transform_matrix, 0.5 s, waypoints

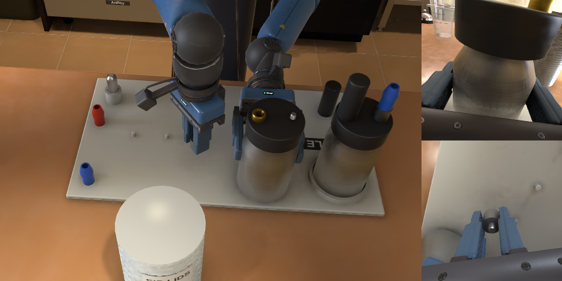R 625 -24 61, 2 2 -100, -78 -63 -3, 22. L 663 101 96, 99 6 -8, 6 -100 0, 91. Camera 1193 20 736, -65 -2 -76, -9 99 5
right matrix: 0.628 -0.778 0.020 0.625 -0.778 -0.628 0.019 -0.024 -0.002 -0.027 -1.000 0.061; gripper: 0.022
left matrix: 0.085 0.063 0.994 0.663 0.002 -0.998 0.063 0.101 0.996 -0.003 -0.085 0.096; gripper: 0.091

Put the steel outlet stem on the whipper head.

right matrix: 0.900 -0.417 0.128 0.634 -0.429 -0.899 0.091 0.009 0.078 -0.136 -0.988 0.174; gripper: 0.011
left matrix: 0.087 0.058 0.994 0.663 0.006 -0.998 0.058 0.101 0.996 0.001 -0.088 0.092; gripper: 0.081
